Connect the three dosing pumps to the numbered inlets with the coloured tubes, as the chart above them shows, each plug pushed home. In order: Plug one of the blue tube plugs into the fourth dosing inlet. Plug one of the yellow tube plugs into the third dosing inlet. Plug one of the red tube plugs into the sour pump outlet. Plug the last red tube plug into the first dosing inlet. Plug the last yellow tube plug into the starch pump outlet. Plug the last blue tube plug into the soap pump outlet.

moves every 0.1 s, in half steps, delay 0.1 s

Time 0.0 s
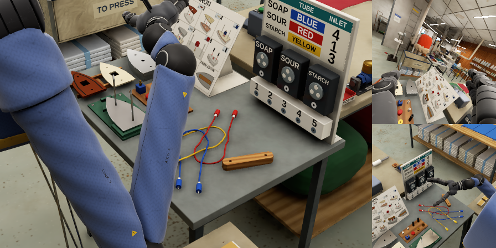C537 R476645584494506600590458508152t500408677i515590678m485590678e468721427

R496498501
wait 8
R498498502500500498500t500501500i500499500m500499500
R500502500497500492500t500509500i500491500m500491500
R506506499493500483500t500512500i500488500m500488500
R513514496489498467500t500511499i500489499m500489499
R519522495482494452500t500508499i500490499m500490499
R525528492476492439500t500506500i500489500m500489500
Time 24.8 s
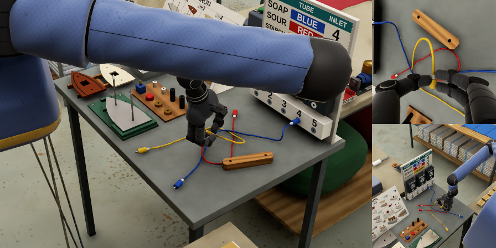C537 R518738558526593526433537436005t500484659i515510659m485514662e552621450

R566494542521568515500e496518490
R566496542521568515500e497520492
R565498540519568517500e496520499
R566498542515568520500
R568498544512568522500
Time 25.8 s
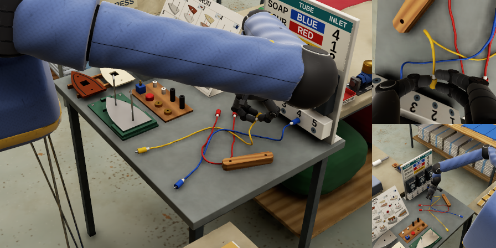C537 R554739580521596517418508556005t500484660i515510659m485514662e550631461

R546508531507546505500e492516536
R532506523504530501500
R519502515504514499500
R506500509502504498500t500517489i500489494m500484491
R500498502t500513492i500492496m500487493
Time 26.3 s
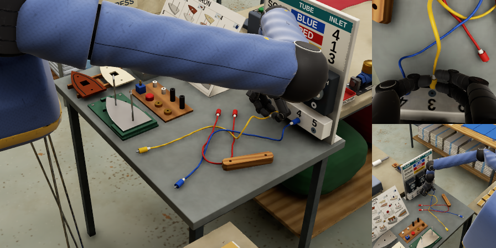C537 R565741587520597514443500582005t500484660i515510659m485514662e548633469

hold
R498496500500500500500
hold
hold
R498498502
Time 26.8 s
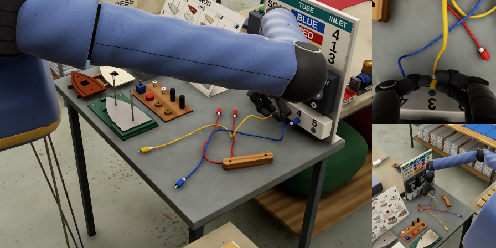C537 R566741587520597514443500582005t500484660i515510660m485514662e548633470

R501498504
R505500505500498500500
R510500509500496500500
R514500512
R516498512502498498500
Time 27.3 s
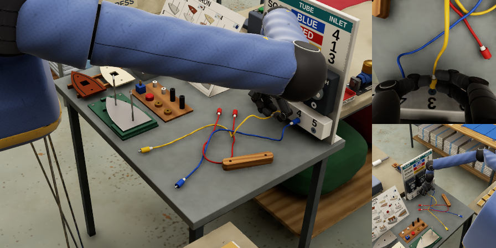C537 R567742588520597514442500582005t500484660i515510660m485514662e548633471

R514496512
R514496512t500514491i500491495m500487493
R518496513t500516490i500490494m500485492
R519496515500500500500t500517489i500489494m500484491
R514496512t500518488i500488493
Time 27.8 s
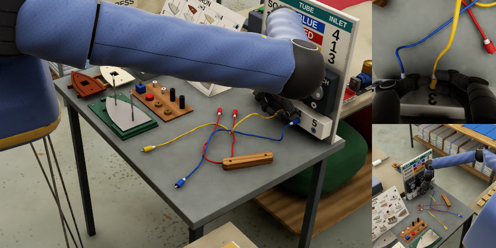C537 R571742590520597515441500581005t500484660i515510659m485514662e547634473

R514496512
hold
hold
hold
hold
R507496507t500516490i500490495m500486492
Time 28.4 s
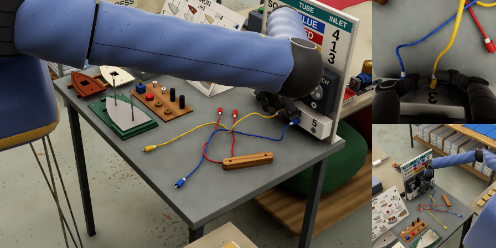C537 R571742591520597515441500580005t500484660i515510659m485514662e547634473

R501496504t500506495i500500498m500495495
R498496502t500495498i500510500m500507498
Rt500491499i500513501m500511498
Rt500489501i500514502m500512500
R498494502t500493501i500507501m500511501
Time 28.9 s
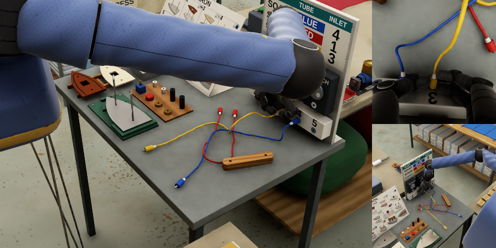C537 R571742591520597515441500581015t500480658i515518659m485517659e548634473

Rt500498500m500508501
R498496502m500506501
R496494501t500501500
R491488497m500502502
R483478493500498498500m500500501
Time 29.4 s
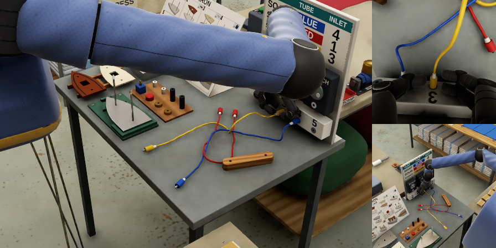C537 R571742591520597515441500581030t500474658i515525660m485528659e548633472

R470472491501494496500m500497500
R449468496505484493500m500496500
R428468504506474489500e506490475
R406476518506462485500m500498500e504494485
R392488532505454483500e498504502
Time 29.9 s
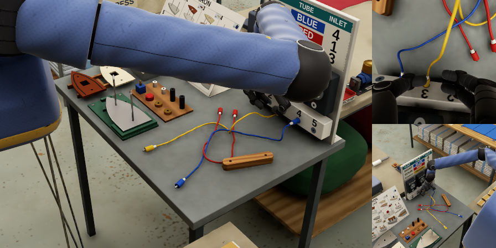C537 R561735590524595520432501574028t500474659i515525660m485525661e549631467

R386506545503450483500e493512521
R389518553500450486500
R403528550496456488500
R420532542496462490500
R444528528499472492500
